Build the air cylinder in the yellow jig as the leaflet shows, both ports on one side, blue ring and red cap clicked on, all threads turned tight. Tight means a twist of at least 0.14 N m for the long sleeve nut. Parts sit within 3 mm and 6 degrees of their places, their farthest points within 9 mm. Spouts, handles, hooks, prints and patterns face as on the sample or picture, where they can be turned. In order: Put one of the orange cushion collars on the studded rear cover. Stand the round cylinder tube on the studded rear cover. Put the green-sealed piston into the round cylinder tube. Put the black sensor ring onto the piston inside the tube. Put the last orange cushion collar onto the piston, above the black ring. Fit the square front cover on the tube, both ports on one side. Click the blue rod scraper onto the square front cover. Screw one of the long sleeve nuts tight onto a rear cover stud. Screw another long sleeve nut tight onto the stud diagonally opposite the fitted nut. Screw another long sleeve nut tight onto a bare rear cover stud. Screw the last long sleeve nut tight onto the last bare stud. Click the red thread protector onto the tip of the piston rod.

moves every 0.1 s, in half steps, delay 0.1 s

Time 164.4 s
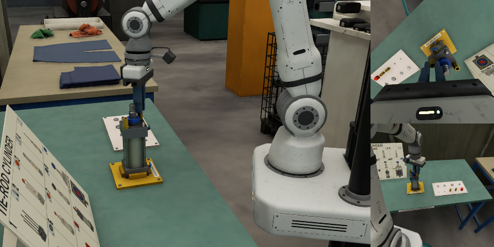C521 R474591509500600500457500410012e557489505

R500504502500624498500
R500504502500624500500
R500504502500624500500
R500504502500624498500
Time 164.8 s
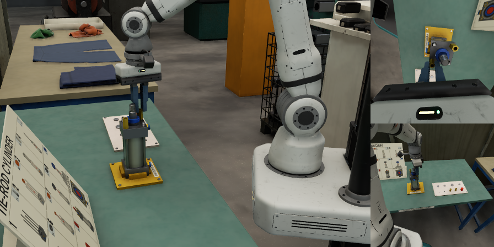C521 R474591509500600500404500472012e557489505

R500504502500624498500
R500504502500624498500
R500504502500624500500
R500504502500622498500
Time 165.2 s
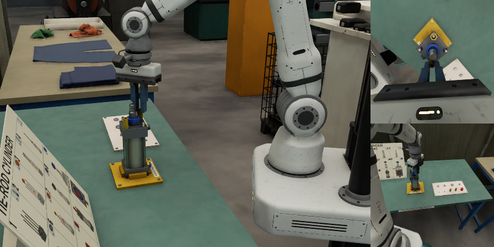C521 R474591509500600500422500563012e557489505

R500504502500622498500
R500504502500616498500
R500504502500578500500
R500504502500534500500
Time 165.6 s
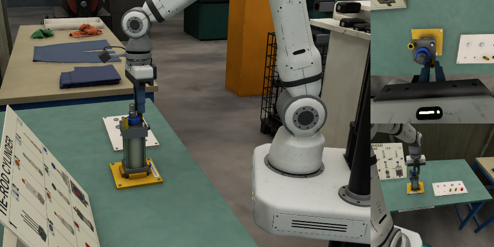C521 R474591509500600499480501598012e557489505

hold
hold
R500500500
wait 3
R500500500500500500510
R500500500500500500507
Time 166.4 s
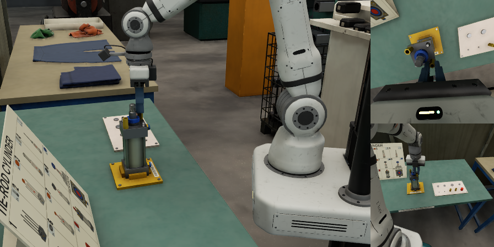C521 R474591509500600499487501599012e557489505

hold
hold
R500498500500496500500
R500490502500464500500
